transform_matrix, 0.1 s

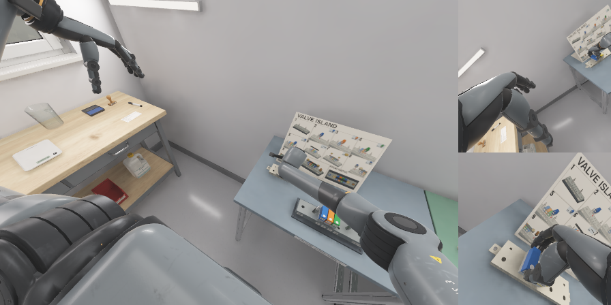R 698 34 71, 0 0 -100, 100 -3 0, 49, tips 16 14 123, 27 80 125, 6 81 124, -13 41 58. L 330 509 552, 0 0 -100, -100 0 0, 96, tips 17 13 122, 29 -106 123, 6 -107 125, -18 -107 121. Base. Camera 119 41 720, 58 35 -73, 51 -86 0
right matrix: 0.027 1.000 0.004 0.698 1.000 -0.027 0.001 0.034 0.001 0.004 -1.000 0.071; gripper: 0.049; thumb: 0.016 0.014 0.123; index: 0.027 0.080 0.125; middle: 0.006 0.081 0.124; ring: -0.013 0.041 0.058
left matrix: 0.000 -1.000 -0.001 0.330 -1.000 0.000 -0.001 0.509 0.001 0.001 -1.000 0.552; gripper: 0.096; thumb: 0.017 0.013 0.122; index: 0.029 -0.106 0.123; middle: 0.006 -0.107 0.125; ring: -0.018 -0.107 0.121
base: 0.000 0.000 0.000

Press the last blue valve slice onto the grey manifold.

right matrix: 0.026 1.000 0.004 0.697 1.000 -0.026 0.002 0.032 0.002 0.004 -1.000 0.101; gripper: 0.035; thumb: 0.020 0.054 0.111; index: 0.025 0.059 0.121; middle: 0.006 0.060 0.118
left matrix: 0.000 -1.000 0.000 0.329 -1.000 0.000 0.000 0.509 0.000 0.000 -1.000 0.553
